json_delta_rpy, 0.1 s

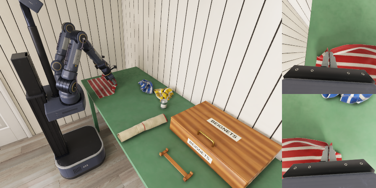R 471 -56 81, 40 1 -92, 1 -100 0, 3. L 471 244 81, 40 0 -91, 0 -100 0, 2. Base. Camera 19 -1288 794, 43 72 -55, 85 -52 -1

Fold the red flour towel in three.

{"right": {"position": {"x": -4.7, "y": 0.2, "z": 0.1}, "rotation": {"roll": 0.0, "pitch": -2.1, "yaw": 0.0}, "grip": 0.03}, "left": {"position": {"x": -4.4, "y": 0.2, "z": 0.5}, "rotation": {"roll": -0.1, "pitch": -2.2, "yaw": 0.2}, "grip": 0.03}}
